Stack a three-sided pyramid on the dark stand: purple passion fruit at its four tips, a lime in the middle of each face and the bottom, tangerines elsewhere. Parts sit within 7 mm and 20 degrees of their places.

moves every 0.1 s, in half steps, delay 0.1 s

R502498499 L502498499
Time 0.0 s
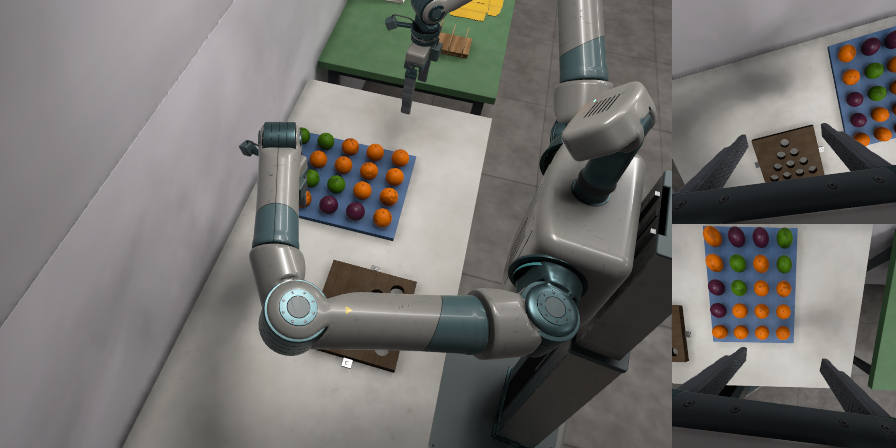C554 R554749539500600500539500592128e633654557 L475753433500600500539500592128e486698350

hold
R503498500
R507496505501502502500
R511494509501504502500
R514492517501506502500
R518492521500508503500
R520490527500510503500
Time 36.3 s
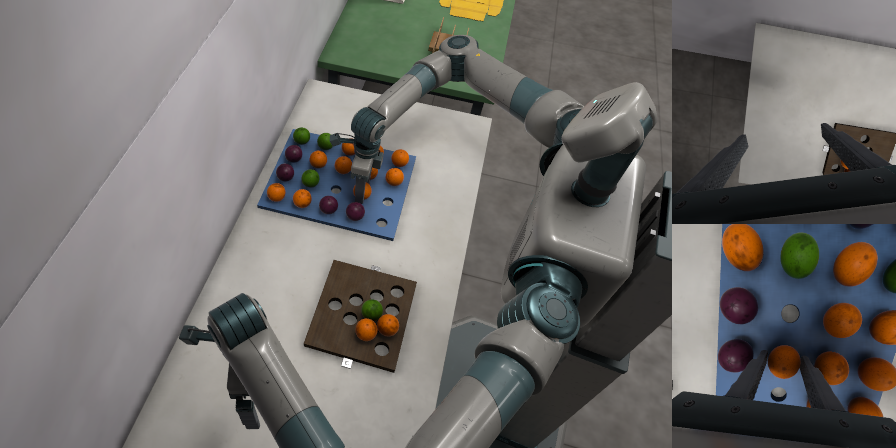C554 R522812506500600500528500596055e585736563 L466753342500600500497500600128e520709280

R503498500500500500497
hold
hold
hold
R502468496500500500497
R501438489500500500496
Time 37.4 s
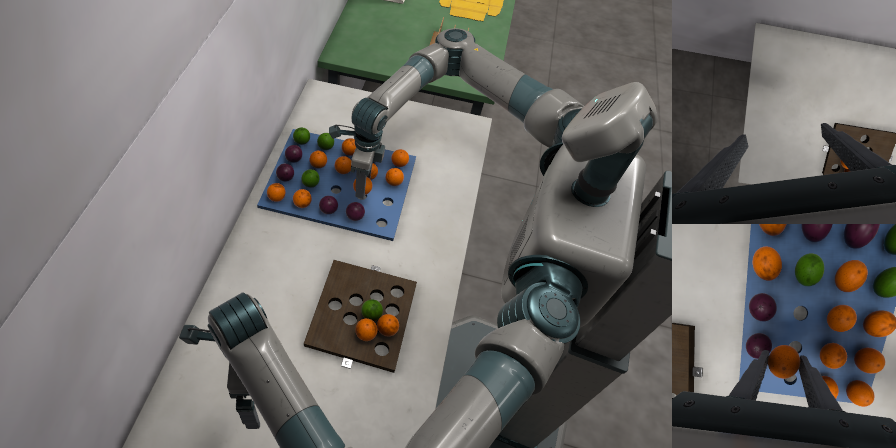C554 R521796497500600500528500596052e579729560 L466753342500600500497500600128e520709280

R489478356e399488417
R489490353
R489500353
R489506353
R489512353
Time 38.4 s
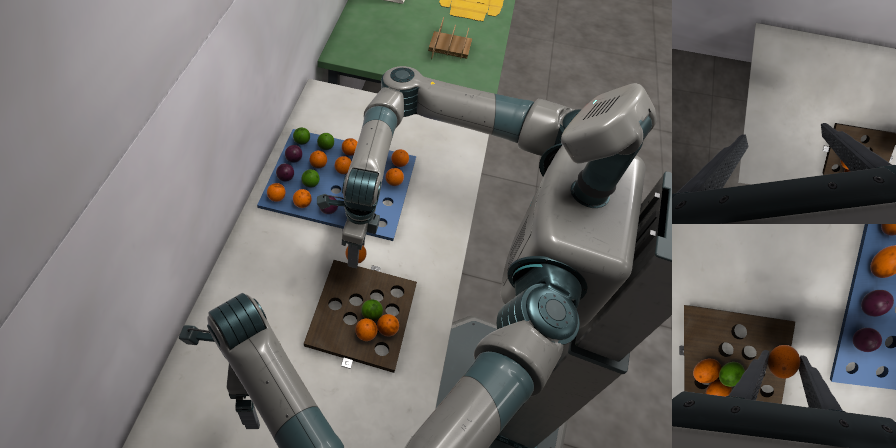C554 R516795438501600501528499596052e542730519 L466753342500600500497500600128e520709280

R488528358e458518369
R491532374e469520382
R493532399e479516403
R497524437
hold
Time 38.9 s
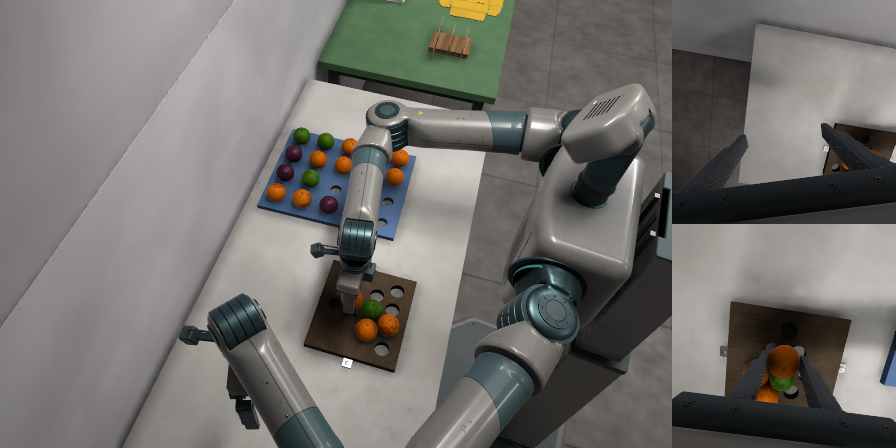C554 R513801411501600501528499596052e534734493 L466753341500600500497500600128e520709281

R501502492
hold
hold
hold
R503518500
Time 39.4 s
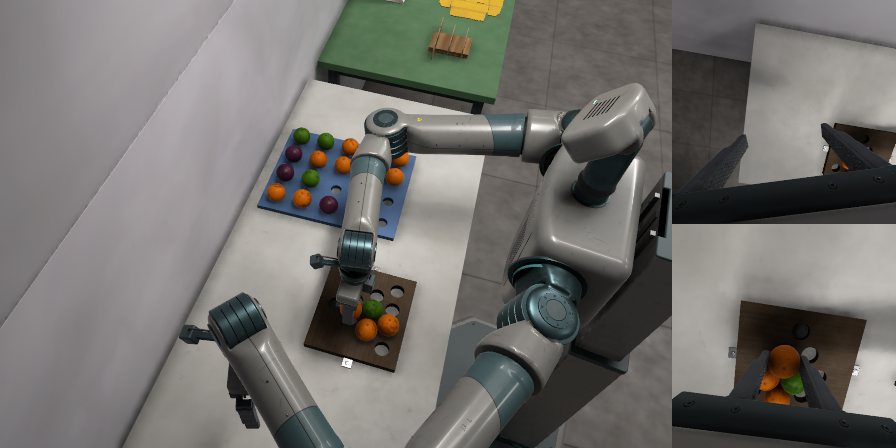C554 R513803407500600500528500596052e533735490 L466753342500600500497500600128e520709281

R504538502
R504548502
R504538502
R503522500
hold
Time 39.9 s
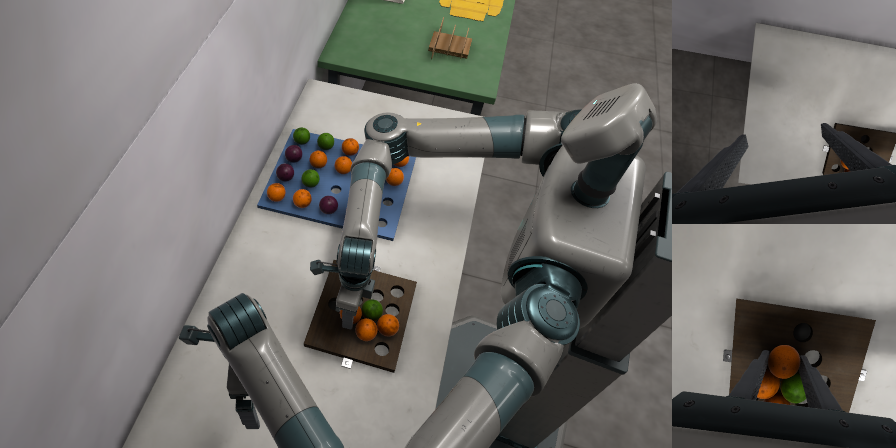C554 R513810407500600500528500596052e534739489 L466753342500600500497500600128e520709281

hold
hold
hold
R504498502500500500515
hold
hold
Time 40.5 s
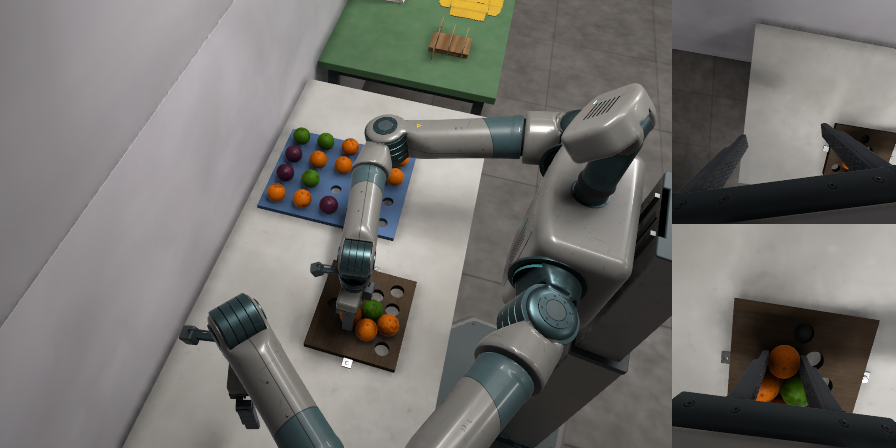C554 R513811407500600500528500596055e534740489 L466753342500600500497500600128e520709281

R501498502
hold
hold
hold
R500470506
R497442515
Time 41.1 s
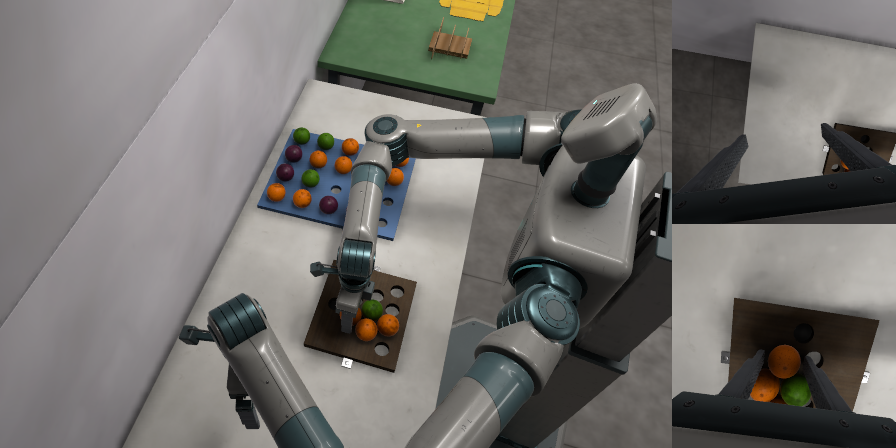C554 R513811407500600500528500596067e534740489 L466753342500600500497500600128e520709281

R488416542
R480410569
R467424598
R460442617
R455462627
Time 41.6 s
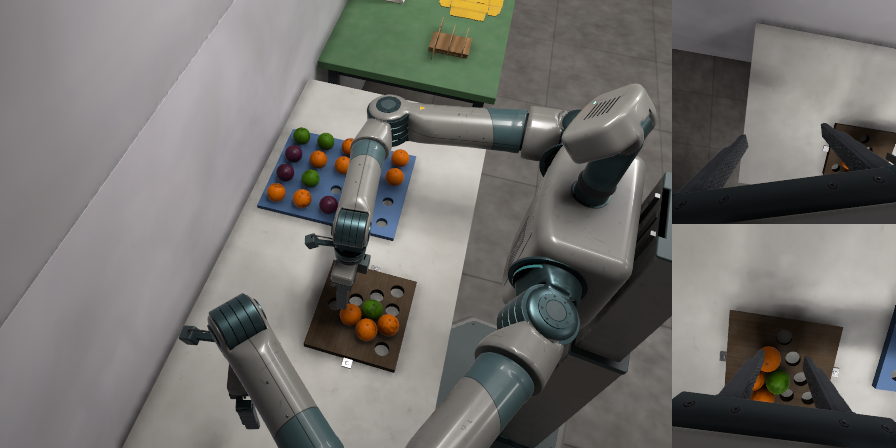C554 R509796418500600500528500596067e535732498 L466753342500600500497500600128e520709281

R456476631e533478595
R454486632e534482587
R454492635501502502500
R454498635
R454502635
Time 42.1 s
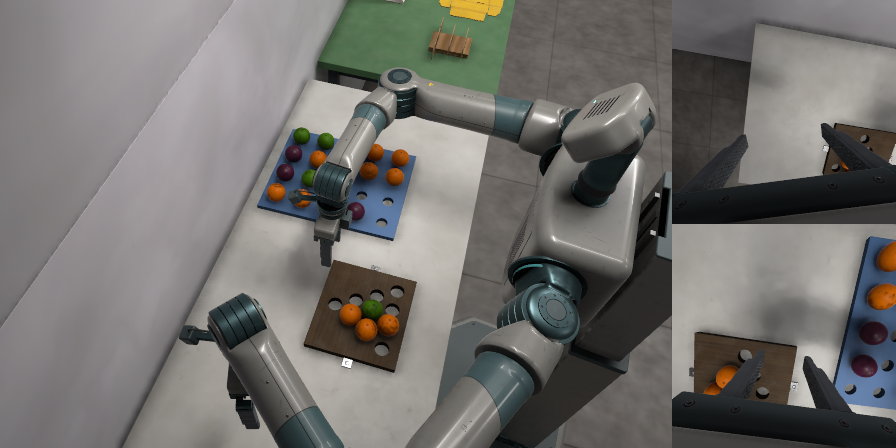C554 R500792442500600500528500596067e541727517 L466753342500600500497500600128e520709280

R453504634
R453508634
R453510634
R454514635
R454516635e526500538
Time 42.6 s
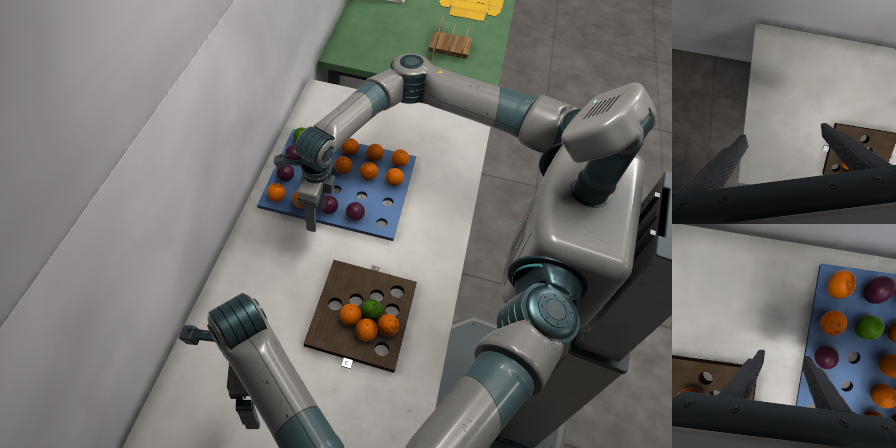C554 R490794469500600500529500596067e549728531 L466753342500600500497500600128e520709280

R456520631e524502532
R461524616e515504521
R469526594
R482520559
R492510530
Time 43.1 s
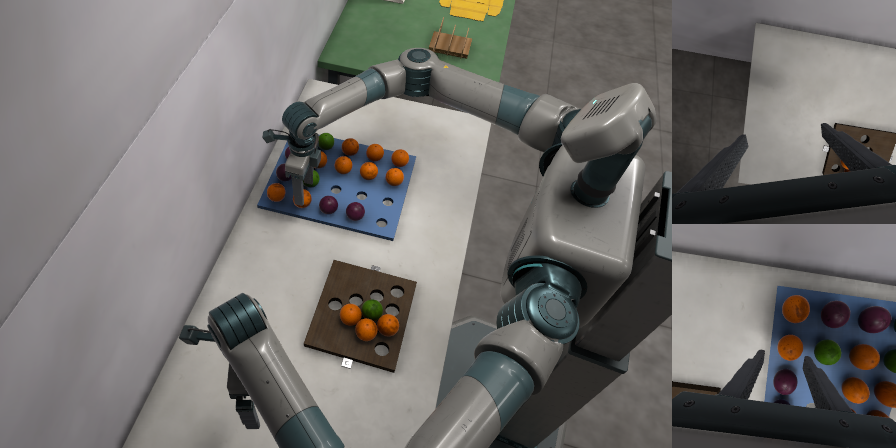C554 R480799496500600500529500596067e554728538 L466753342500600500497500600128e520709280

hold
hold
hold
R501532502
R500562500500498500497
R502574499
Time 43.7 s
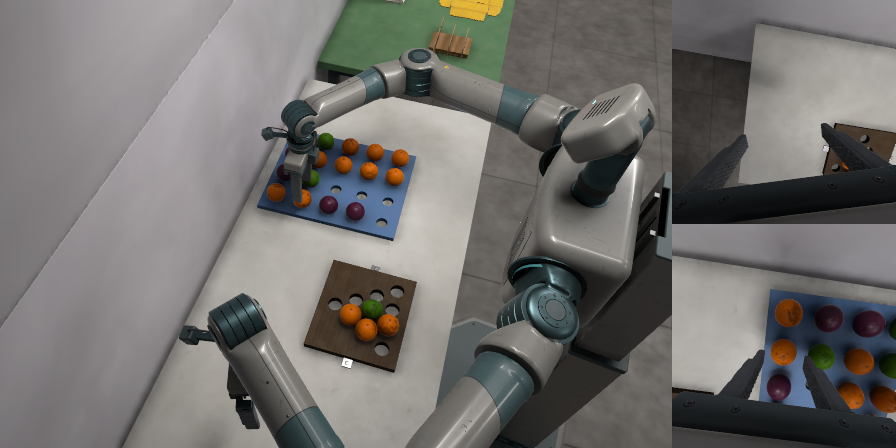C554 R479800498500600500529500596067e555729539 L466753342500600500497500600128e520709280

R502560499500498500497
R503534500
R503516500500500500497
hold
R503500500500500500497
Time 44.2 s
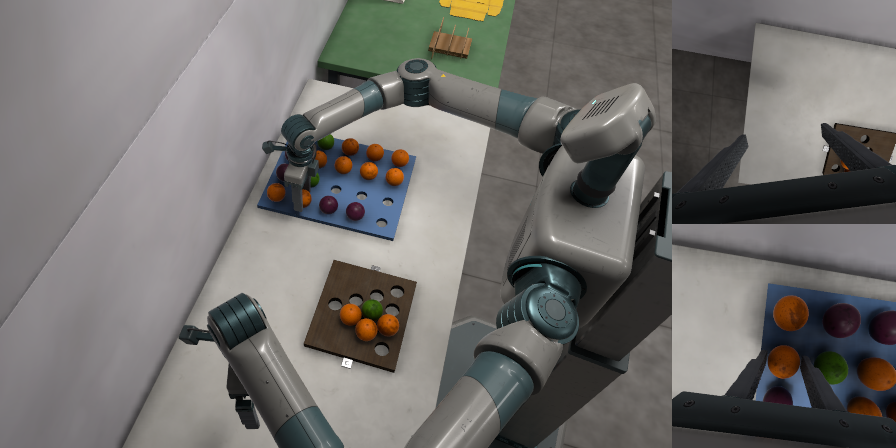C554 R479812498500600500528500596058e555736537 L466753342500600500497500600128e520709280

hold
R503498500500500500497
hold
hold
R503498500501500502497
hold
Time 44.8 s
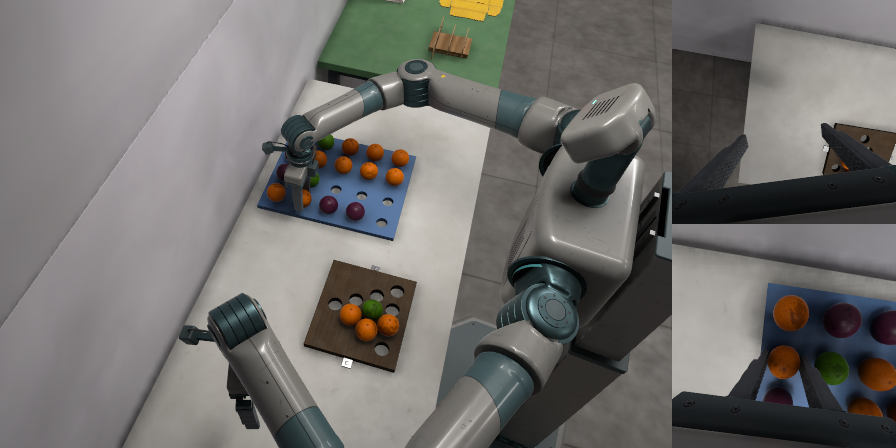C554 R479812498500600500528500596053e555736537 L466753342500600500497500600128e520709280

hold
hold
R508468494
R516442484e498468504
R534420456498492501500e499458508
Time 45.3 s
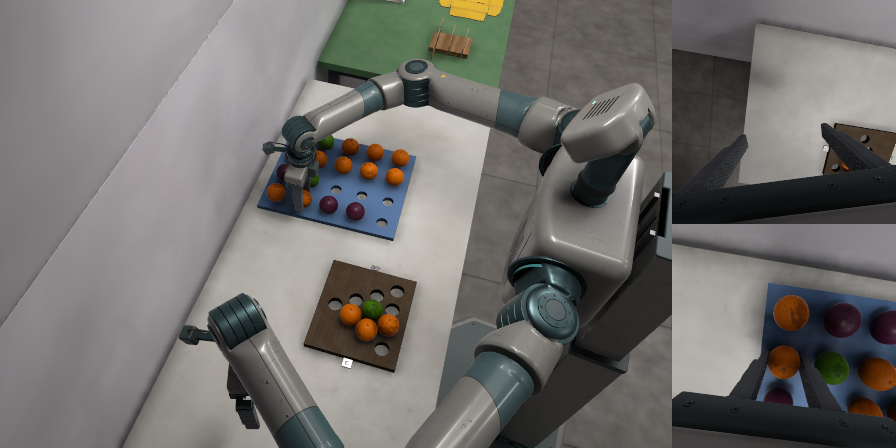C554 R480812497500600501528499596052e555736537 L466753342500600500497500600128e520709280

R555422428497482500500e501462507
R574438404499470498500e498474501
R583454391499462498500e491480492
R587472383499456498500
R589482381499452498500
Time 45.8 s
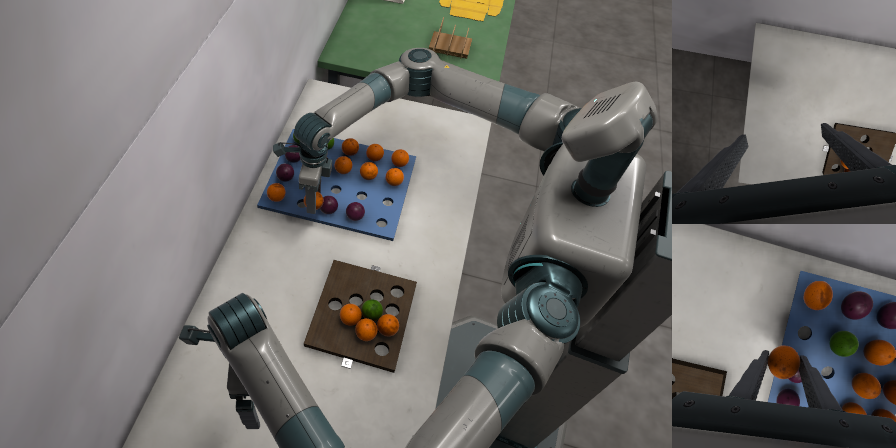C554 R490798483499600500515500599052e555729539 L466753341500600500497500600128e520708280

R590490380499452498500
R592496379499452498500
R592500379499454498500
R590504380499454498500
R590506380499454498500
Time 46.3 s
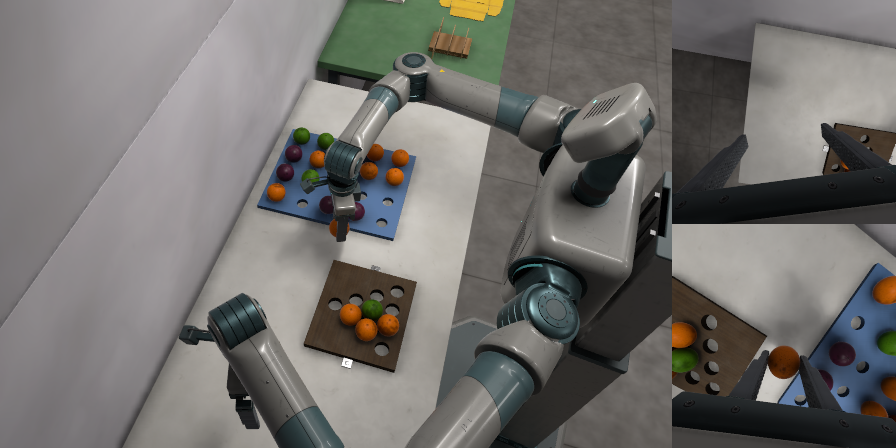C554 R507796459499600500482500598052e550729533 L466753342500600500497500600128e520709280

R590508380499452498500e456510422
R590510380499452498500e455508415
R590510380499452498500
R589514381499454498500
R587518383499456498500
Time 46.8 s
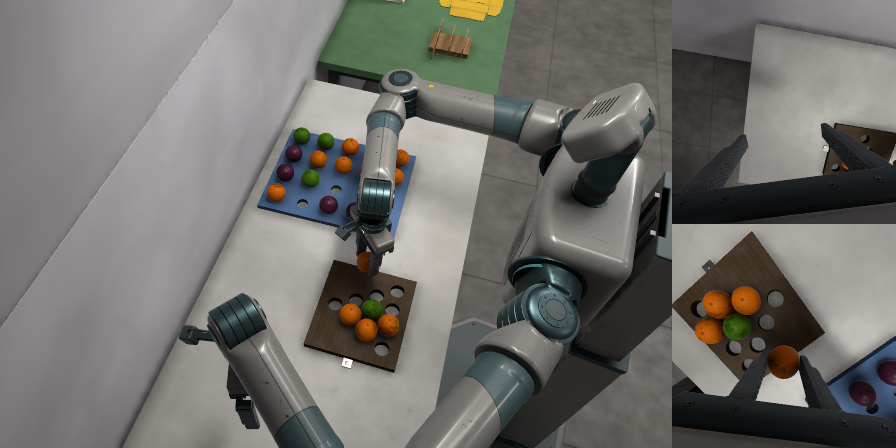C554 R525798434500600500451500587052e542731518 L466753342500600500497500600128e520709280

R576524397500464500500
R563526416500474500500
R541520450
R523510475
hold
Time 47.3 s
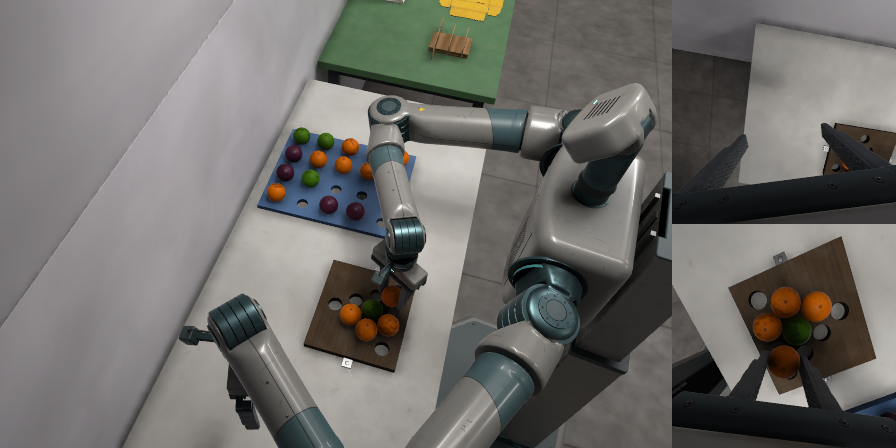C554 R539803415500600501432500573052e535735499 L466753341500600500497500600128e520709281

hold
hold
hold
R500520500498498501500
R500542500
